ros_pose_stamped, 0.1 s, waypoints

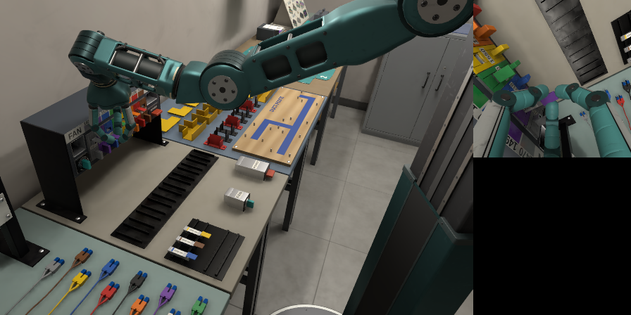R 619 -201 204, -4 -1 -100, -7 100 -1, 12, tips 0 -14 152, 12 7 152, -14 8 152. Base. Camera 395 551 684, -8 -81 -58, -100 4 7
pose: {position: {x: 0.6186, y: -0.2008, z: 0.2043}, orientation: {x: 0.035, y: -0.999, z: 0.006, w: 0.019}}
gripper: {position: 0.0123}
thumb: {thumb_x: 0.0000, thumb_y: -0.0143, thumb_z: 0.1523}
index: {index_x: 0.0115, index_y: 0.0067, index_z: 0.1522}
middle: {middle_x: -0.0136, middle_y: 0.0079, middle_z: 0.1519}
base: {forward: 0.0000, left: 0.0000, turn_left: 0.000}

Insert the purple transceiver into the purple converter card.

pose: {position: {x: 0.6218, y: -0.2025, z: 0.2041}, orientation: {x: 0.034, y: -0.999, z: 0.000, w: 0.020}}
gripper: {position: 0.0001}
thumb: {thumb_x: 0.0000, thumb_y: -0.0092, thumb_z: 0.1502}
index: {index_x: 0.0093, index_y: 0.0045, index_z: 0.1505}
middle: {middle_x: -0.0088, middle_y: 0.0024, middle_z: 0.1492}
